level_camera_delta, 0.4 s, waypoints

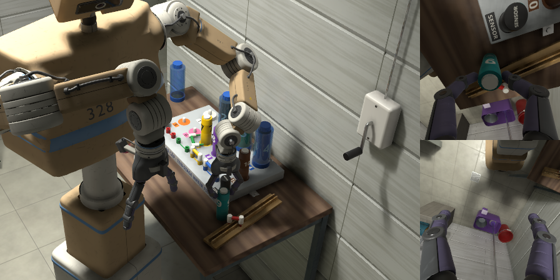R -91 905 942, 0 100 0, 61 0 80, 126, tips 0 -74 146, 0 74 147. L 93 1304 1418, 0 100 1, 95 0 32, 37, tips 0 27 146, 0 -27 146. Base. Camera 1410, 2 61 79, 100 -4 0

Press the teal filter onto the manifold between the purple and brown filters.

R500500500 L500506500500500500479t500473489i500538482
